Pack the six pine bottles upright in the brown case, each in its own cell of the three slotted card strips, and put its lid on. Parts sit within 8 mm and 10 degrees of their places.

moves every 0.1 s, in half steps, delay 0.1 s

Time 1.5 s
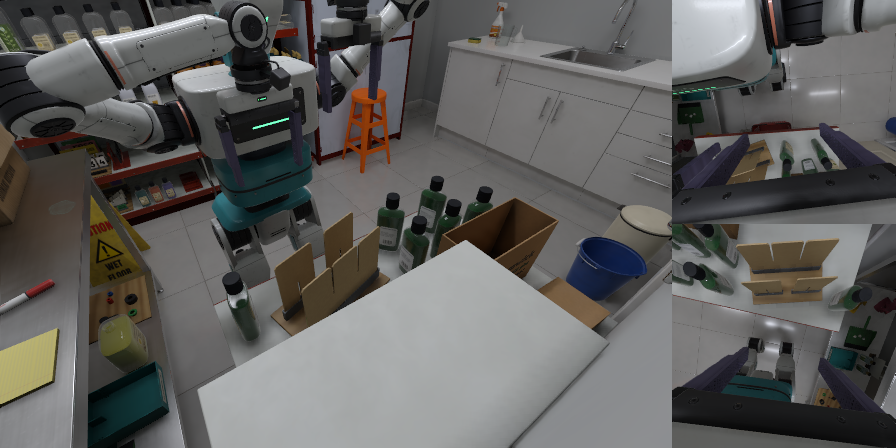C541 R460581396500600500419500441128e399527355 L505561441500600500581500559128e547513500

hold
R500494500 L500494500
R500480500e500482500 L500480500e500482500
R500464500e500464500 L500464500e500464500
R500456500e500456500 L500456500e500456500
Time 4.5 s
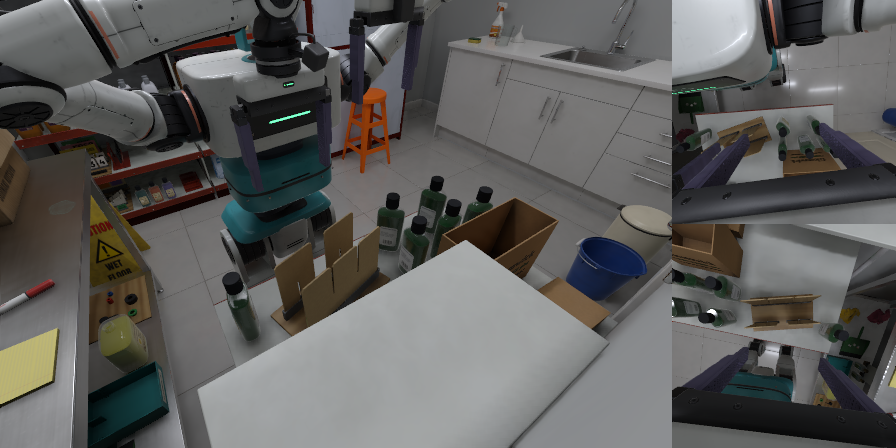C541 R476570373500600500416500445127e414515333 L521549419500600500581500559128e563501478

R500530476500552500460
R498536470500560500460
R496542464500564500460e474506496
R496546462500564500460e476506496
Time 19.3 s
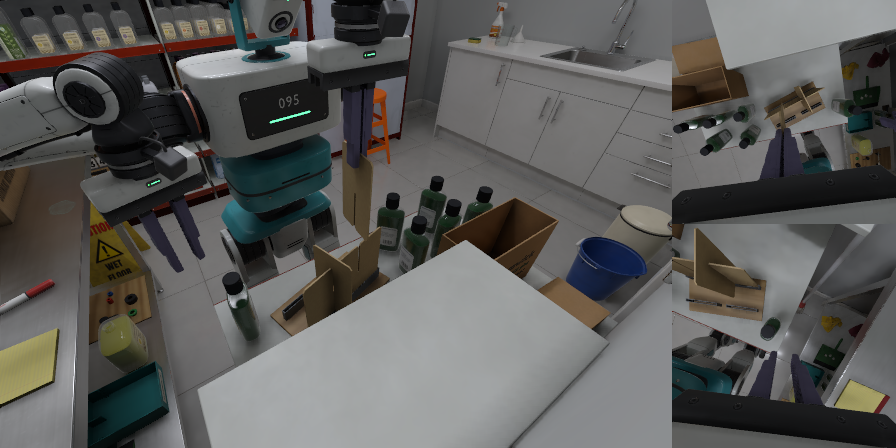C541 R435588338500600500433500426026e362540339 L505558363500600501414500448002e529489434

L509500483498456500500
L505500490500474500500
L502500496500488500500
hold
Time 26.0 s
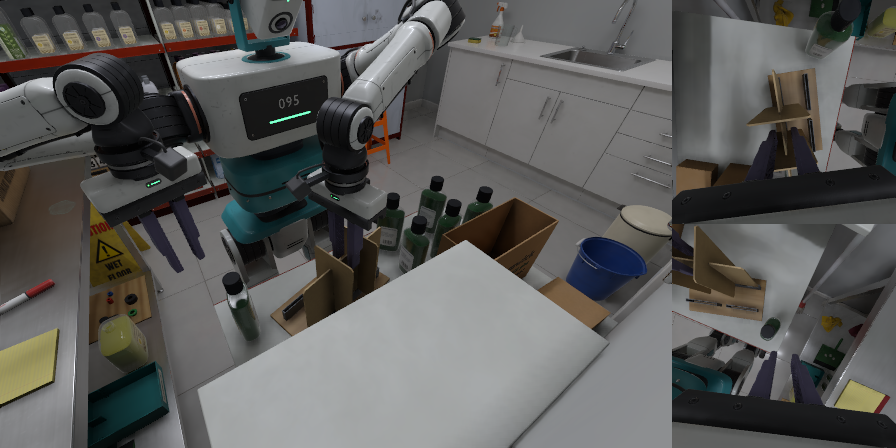C541 R435588338500600500433500426026e362540339 L500606353500600500426500567026e539515412

L500500500
L500500500500500502474
hold
hold
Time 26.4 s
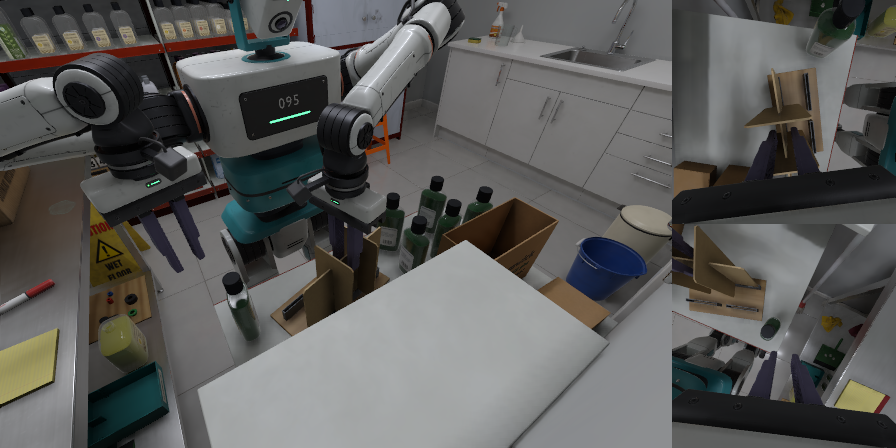C541 R435588338500600500433500426026e362540339 L500606353500600500426500567026e540515412

hold
hold
hold
hold
hold
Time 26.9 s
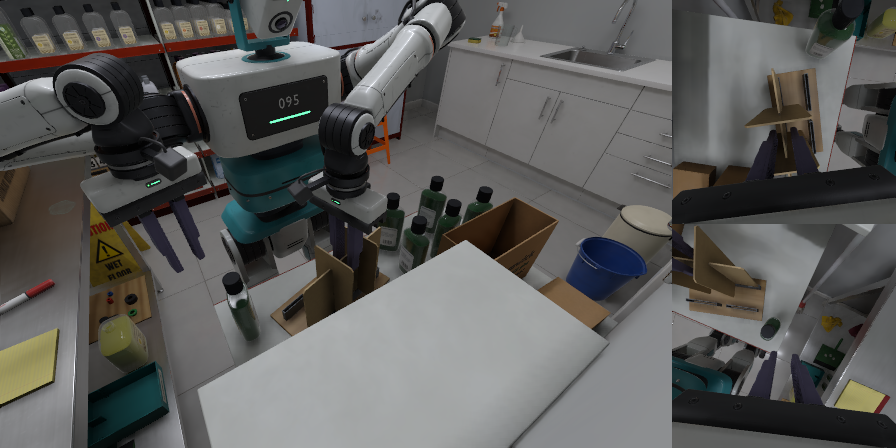C541 R435588338500600500433500426026e362540339 L500606353500600500426500567014e540515412

hold
hold
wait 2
L500476500
L498450504
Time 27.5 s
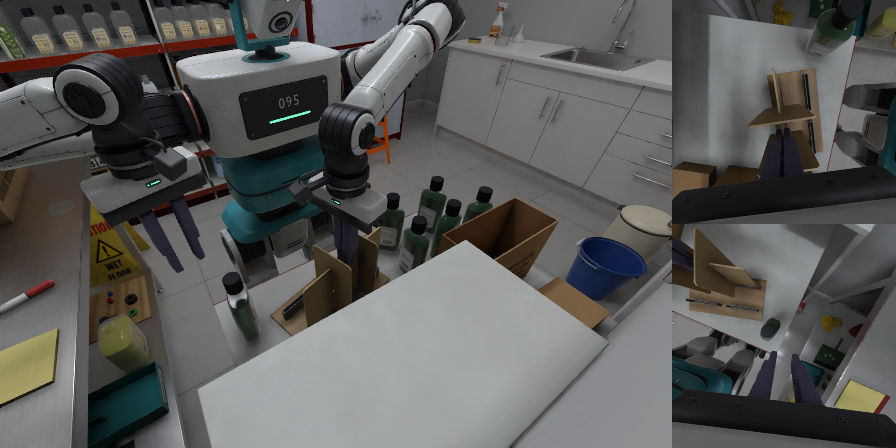C541 R435588338500600500433500426026e362540339 L500606353500600500426500567002e540515412

L491428517
L482416529
L484402525
L491394515e482458529
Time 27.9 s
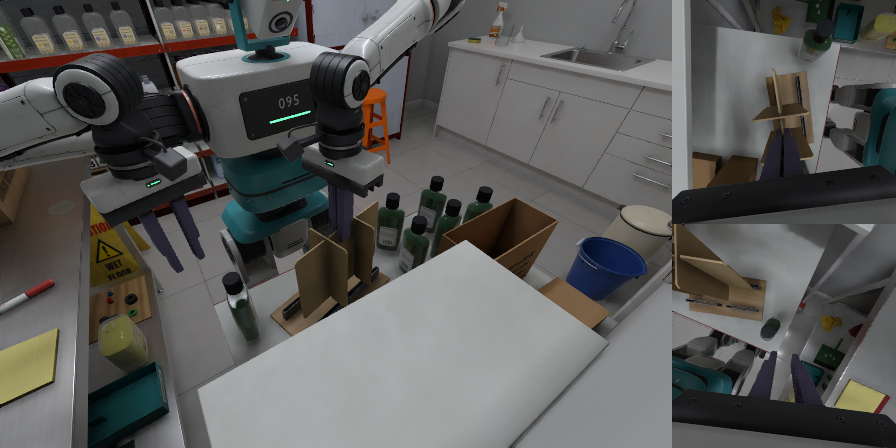C541 R435588338500600500433500426026e362540339 L497586357500600500426500567002e539506418

L496390506
L500392502
L520402501
L542418505500504498500
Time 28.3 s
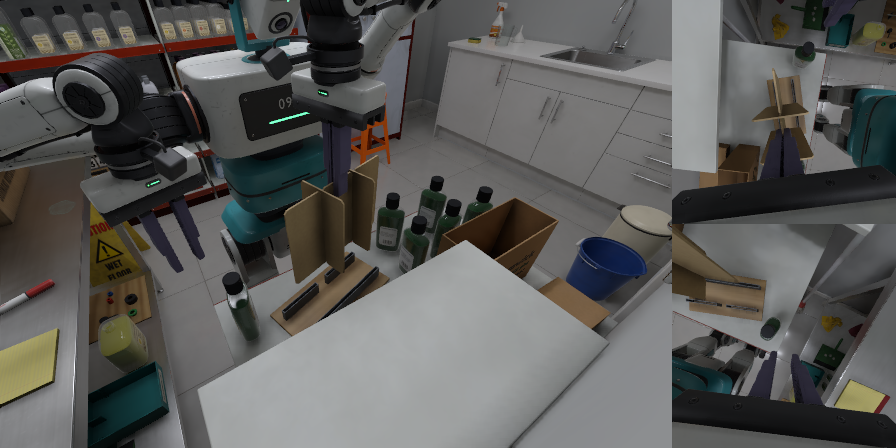C541 R435588338500600500433500426026e362541339 L498563358500600500426500567002e536500423

L572450509500508500500
L599484512500510500500
L611502515502510500500e556510534
L611502515502510498500
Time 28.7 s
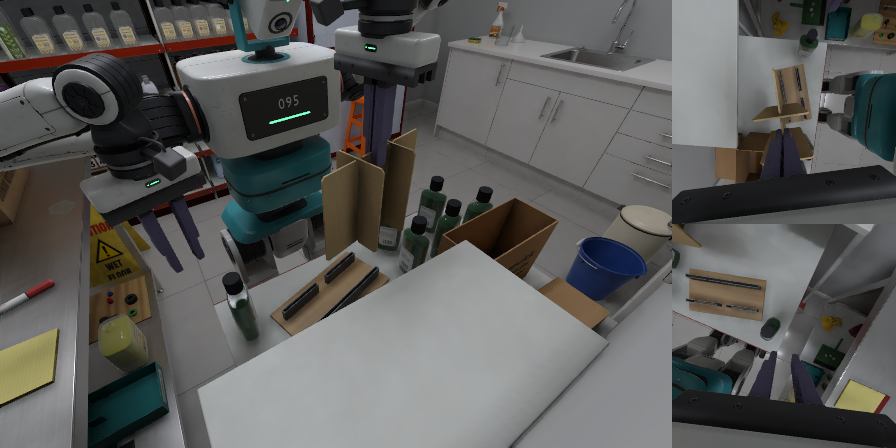C541 R435588338500600500433500426026e362541339 L515556360499600500430500572002e543500428

L609500513500510498500
L607500515500510498500
L609500515500510500500
L609500515500510500500
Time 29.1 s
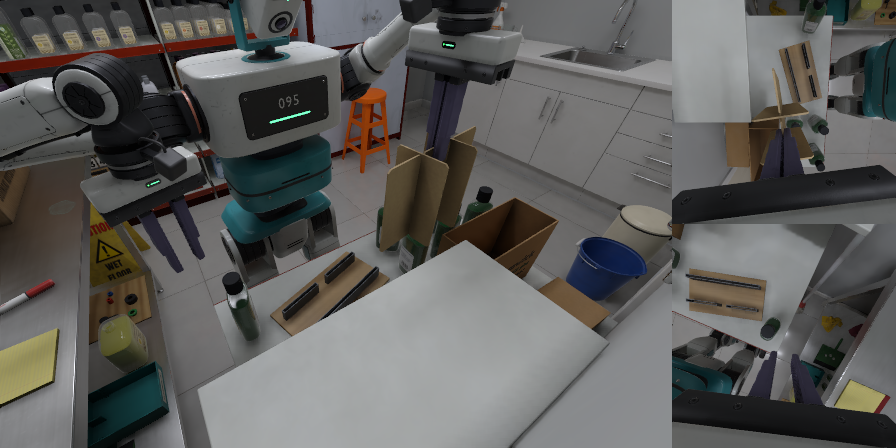C541 R435588338500600500433500426026e362540339 L539556363500600500436500577002e554504434

L609500513500510498500e527516520
L609500513500512498500e521514515
L607500513500512498500
L603500515500510498500
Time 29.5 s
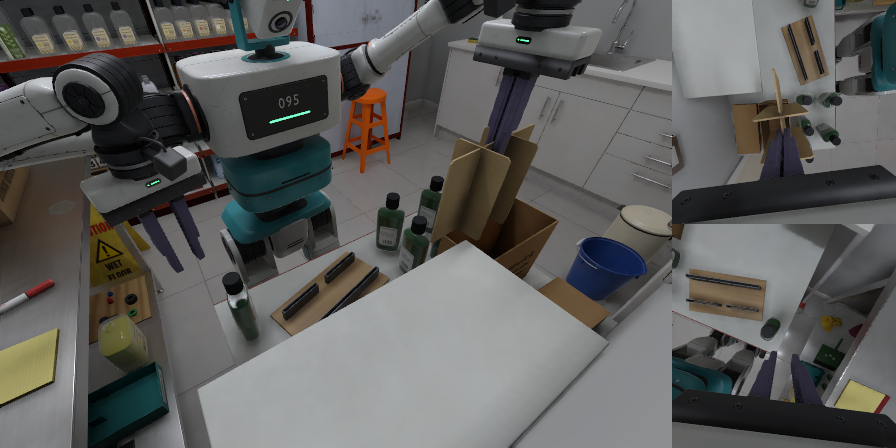C541 R435588338500600500433500426026e362540339 L563556366499600500443499582002e560508439

L585500511500508498500
L560500508500506498500
L530500504
hold
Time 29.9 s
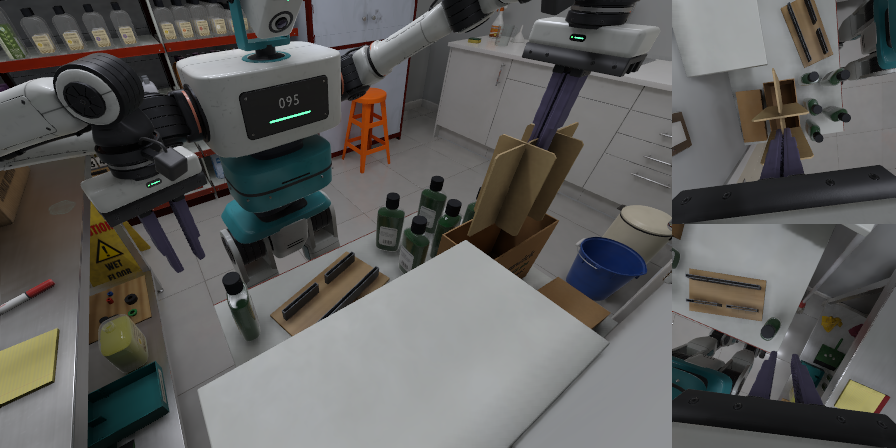C541 R435588338500600500433500426026e362540339 L580556369499600500448500585002e563512438

L500500500
hold
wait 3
L498518500
L496536500
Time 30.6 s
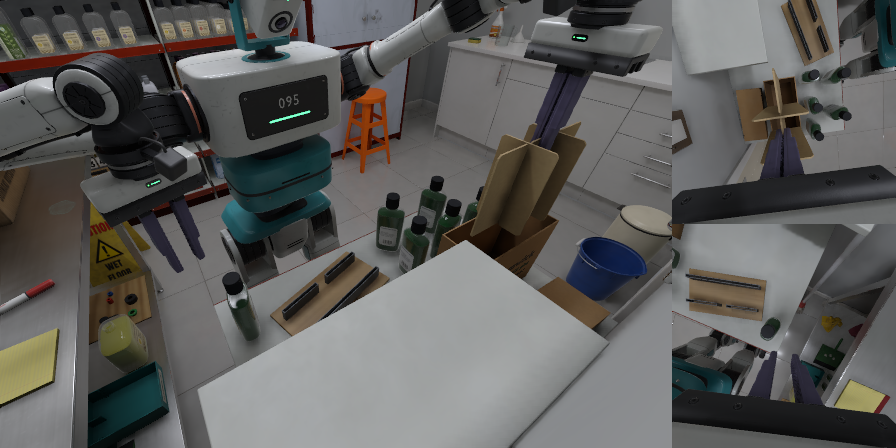C541 R435588338500600500433500426026e362540339 L580557369500600500448500585002e564512439

L498540500
L500536498
L500548500
L500564500
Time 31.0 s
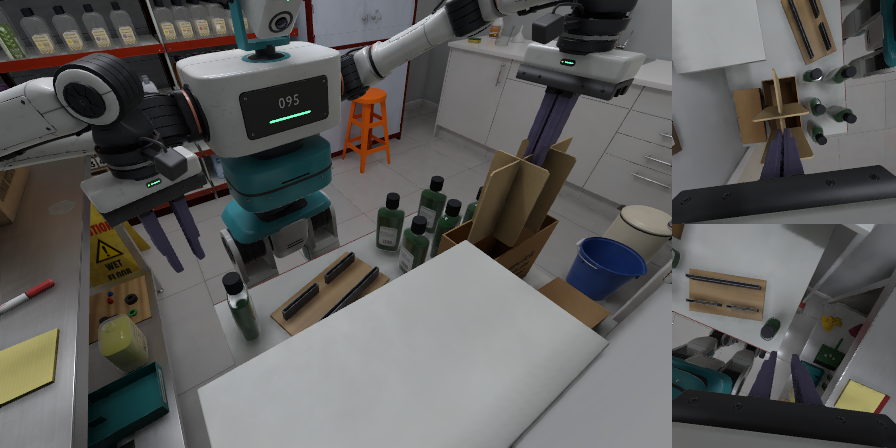C541 R435588338500600500433500426026e362540339 L580564369500600500448500585002e566514440

L502580500e519524513
L500592500e519526511
L498598500e519532509
L500596500
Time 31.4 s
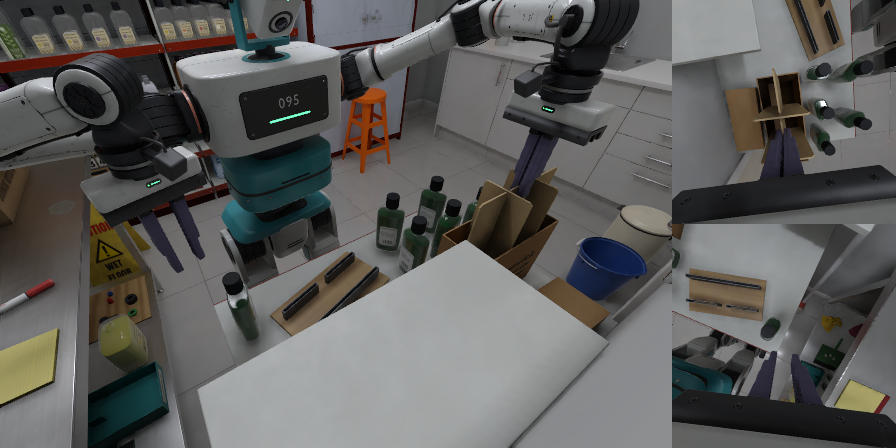C541 R435588338500600500433500426026e362540339 L580584369500600500448500585002e572522443

L502592500
L500584500
L500562500
L500538500
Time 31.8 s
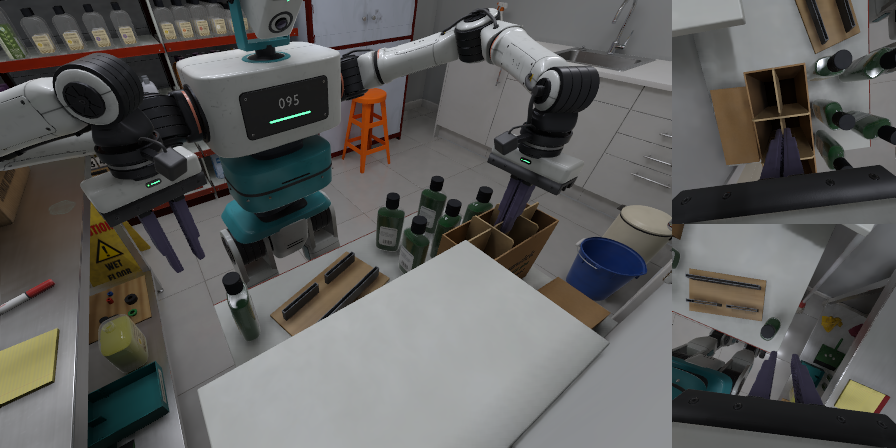C541 R435588338500600500433500426026e362540339 L580602369500600500448500585002e574528443

L500518500
hold
hold
L498500500500500500524
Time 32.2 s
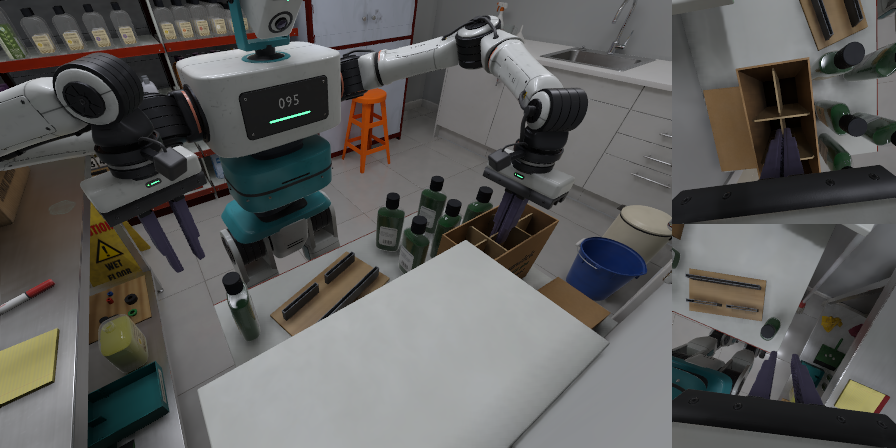C541 R435588338500600500433500426026e362540339 L580607369500600500448500585002e575530443

hold
hold
hold
hold
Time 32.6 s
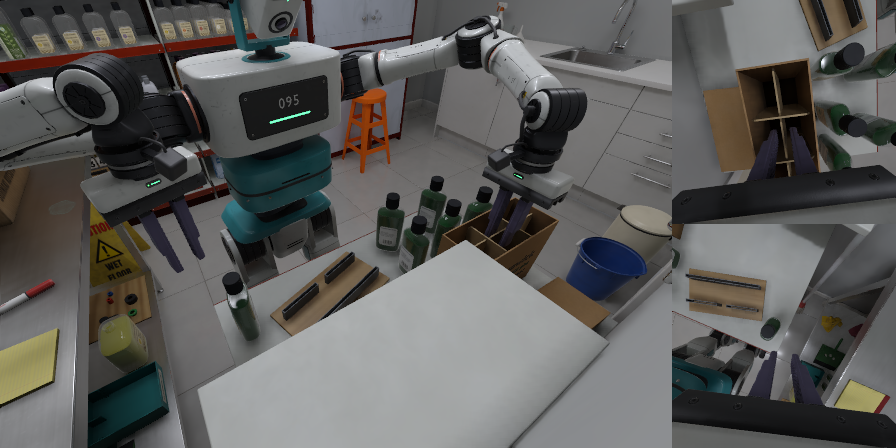C541 R435588338500600500433500426026e362540339 L580607368500600500448500585026e575530443

hold
L500490500
L500478500
L500460500
L500448500
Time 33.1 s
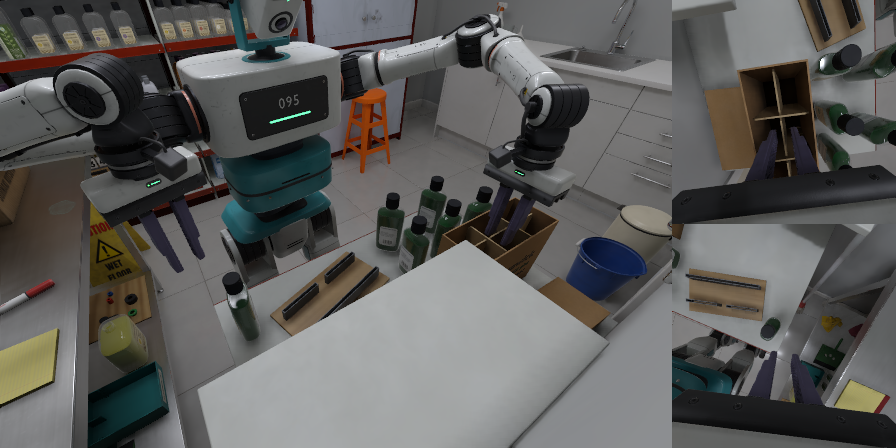C541 R435588338500600500433500426026e362540339 L580604369500600500448500585026e575528443

L494452502e490474503
L484464505500502500500
L463480510
L445492515500502500513
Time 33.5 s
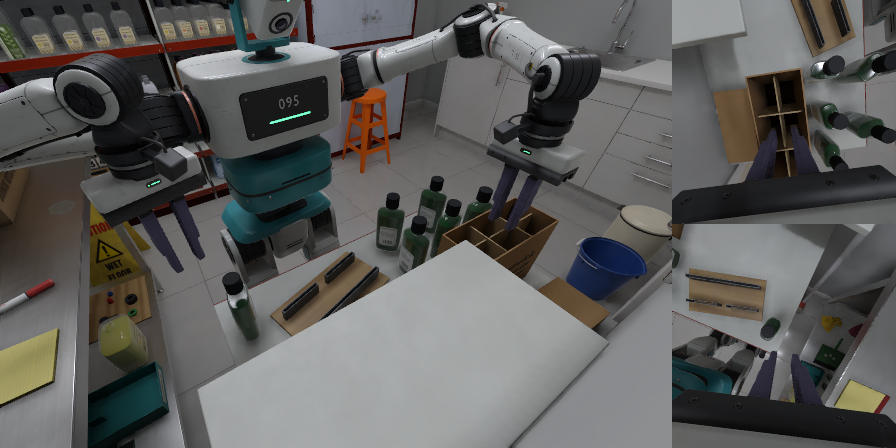C541 R435588338500600500433500426026e362541339 L578595369500600500448500585026e573525444

L427498517500504500500
L413500521500504500532
L406500524502504500500
L406500524502504502500
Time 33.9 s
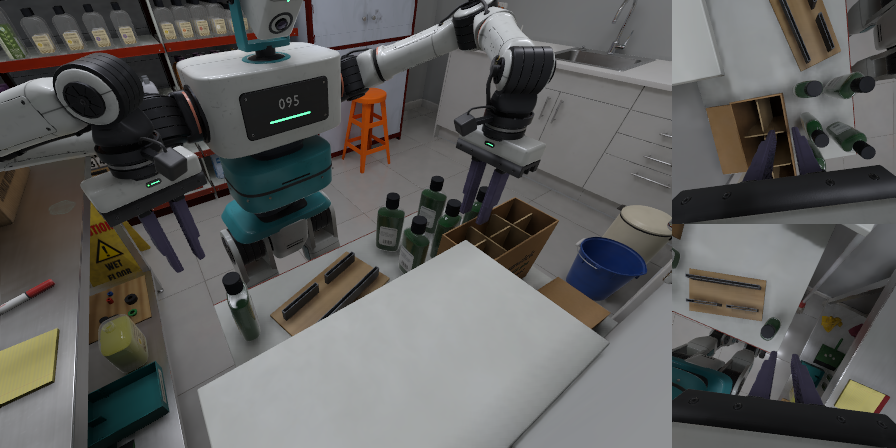C541 R435588338500600500433500426026e362541339 L562594373501600499450501587041e573521447

L417500519500504502500e490480499
L433500516
L453500513500502502500
L471500508
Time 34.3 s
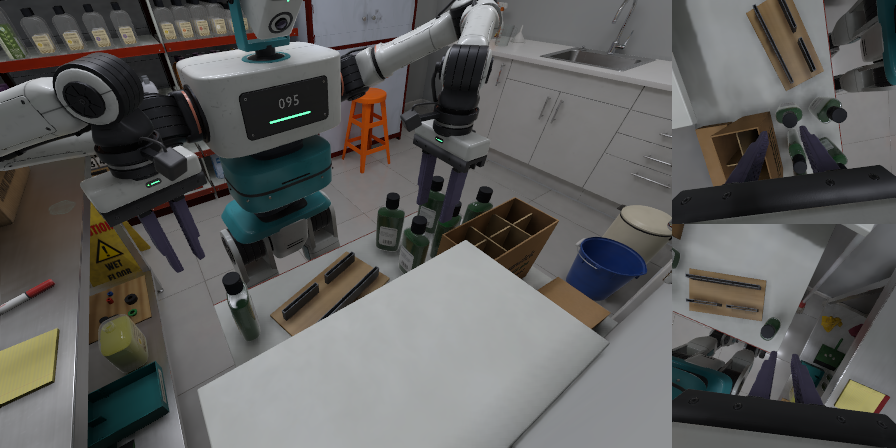C541 R435588338500600500433500426026e362541339 L543594378501600500453501588058e571517447

hold
L498500500
hold
hold
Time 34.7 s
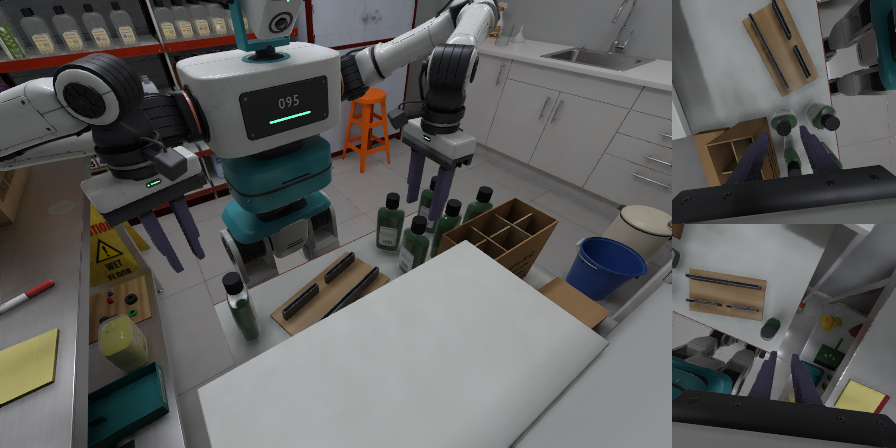C541 R435588338500600500433500426026e362541339 L541594378500600500453500588058e571517447

hold
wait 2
L500514500
L500528500
L500542500500498500500
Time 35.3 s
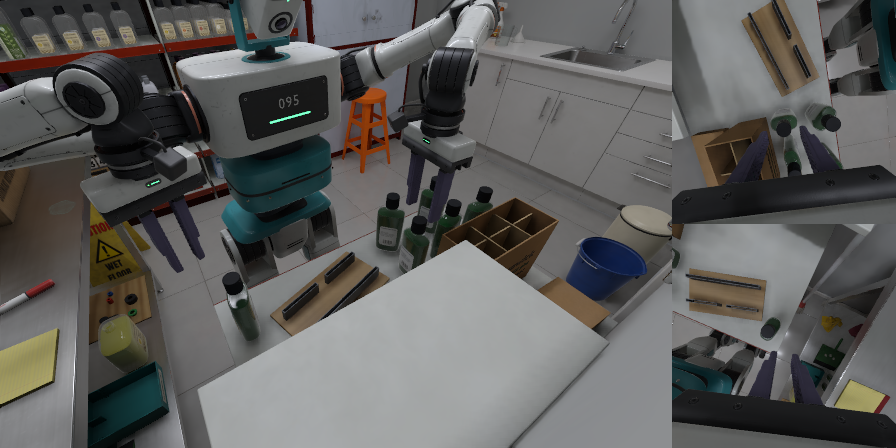C541 R435588338500600500433500426026e362541339 L541596378500600500453500588058e571517447

L500546500
L498542500500498500500
L500532500
L500518500
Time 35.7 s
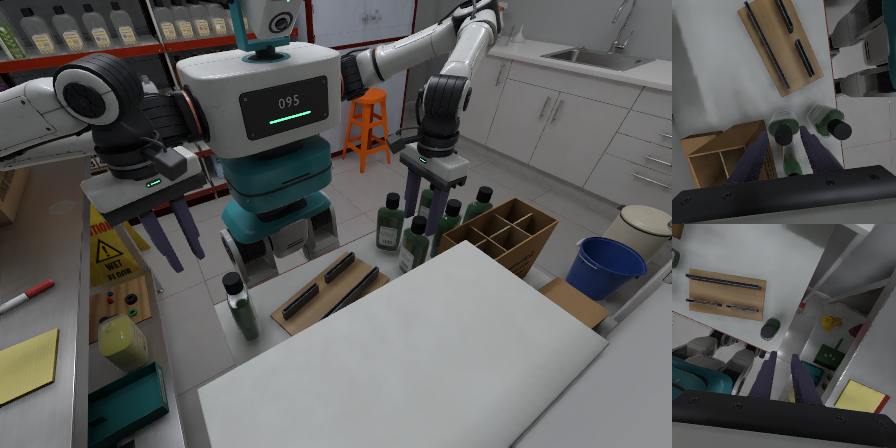C541 R435588338500600500433500426026e362541339 L541606378500600500451500587058e572522444

L500506500
hold
L500500500500500500469
hold
hold
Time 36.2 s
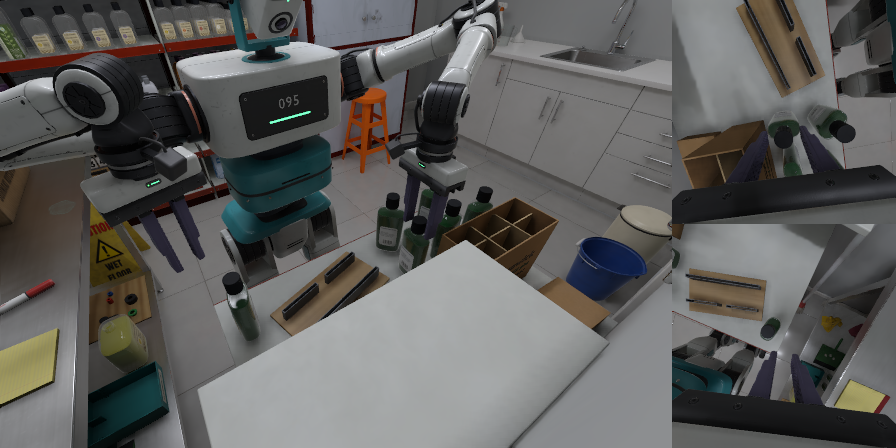C541 R435588338500600500433500426026e362541339 L541607378500600500451500587058e572522444

hold
hold
hold
hold
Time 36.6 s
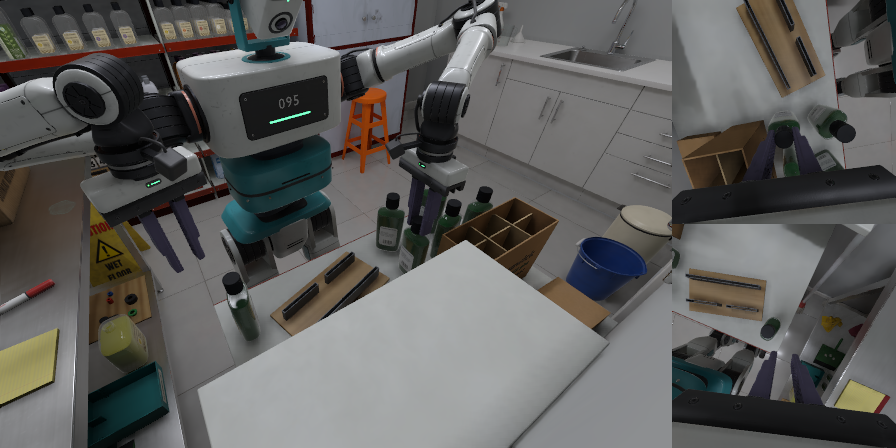C541 R435588338500600500433500426026e362541339 L541607378500600500451500587031e572522444

L500500500500500500494
hold
hold
L500488500
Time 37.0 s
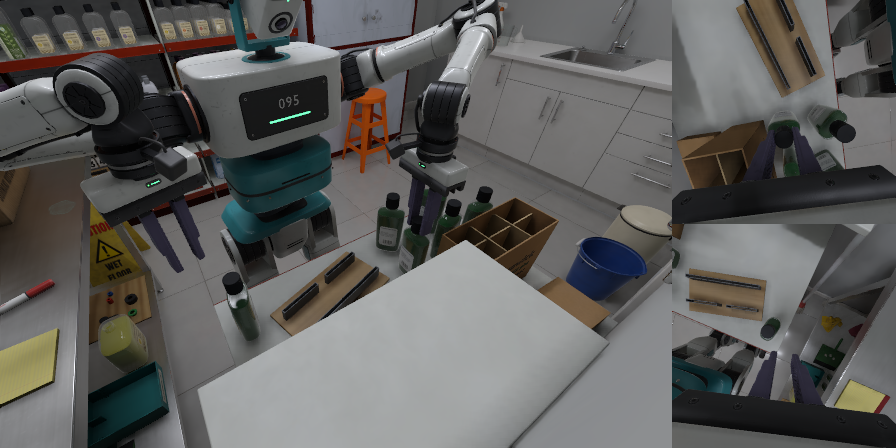C541 R435588338500600500433500426026e362541339 L541607378500600500451500587030e572522444

L500472500500498500500e494482506
L500444498500494500500
L500420498500488500500
L500402498500472500500
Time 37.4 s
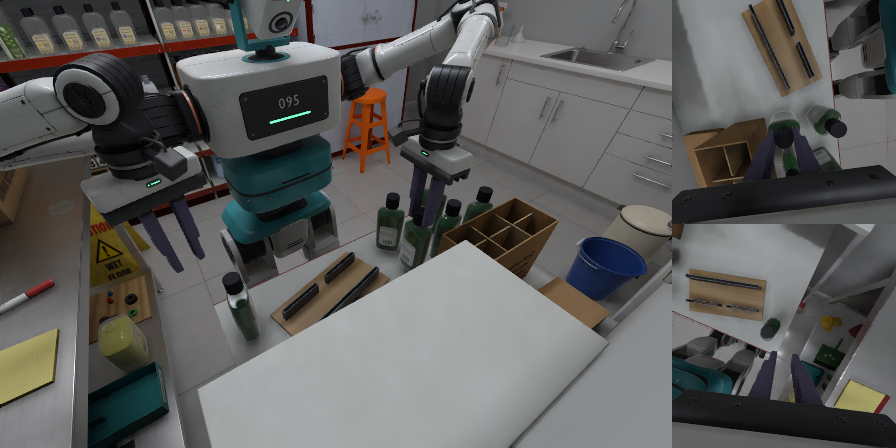C541 R435588338500600500433500426026e362540339 L541596378499600500447500585030e571517446

L500392500500454498500
L500388500500442498500e469446516
L498390500500436500500e465446514
L500396500500432500500e465452512
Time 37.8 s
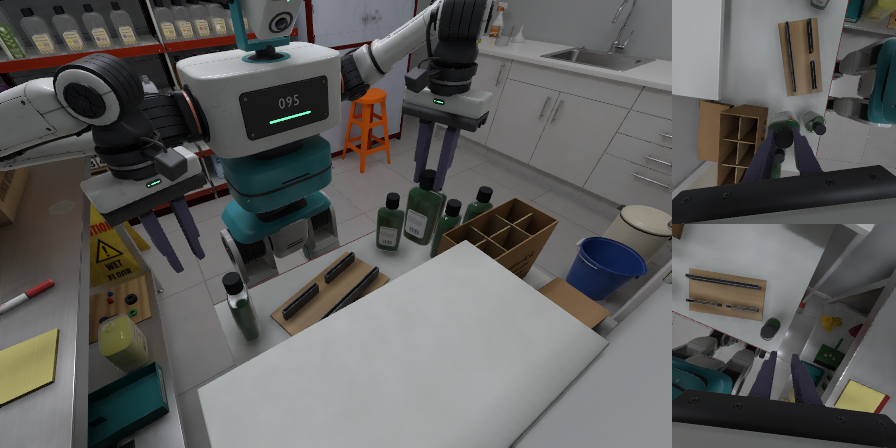C541 R435588338500600500433500426026e362540339 L541575378500600500421500562030e566509449

L502406498500432498500e463458508
L513428491500432498500e468466500
L525452482498432500500e474478492
L546476467498432500500e481490479
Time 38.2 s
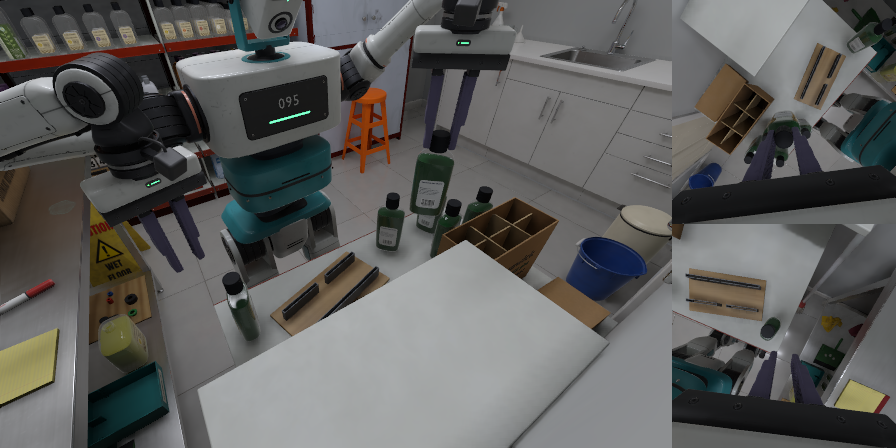C541 R435588338500600500433500426026e362540339 L542557377500600500401500514030e559500450

L563492456500434500500e484502465
L567498452500436498500
L561500456500440498500
L544500469498456498500
